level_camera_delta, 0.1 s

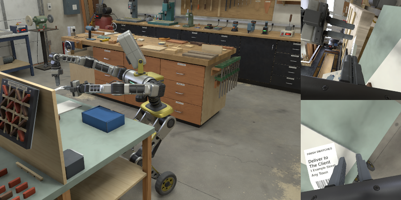R -696 696 2041, 0 100 -1, -7 1 100, 23. L -617 699 1958, -91 11 40, 10 99 -5, 0. Base. Camera 1650, 0 37 93, 100 -1 0

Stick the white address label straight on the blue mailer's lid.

R500500500 L500500499500500500499 B491500520
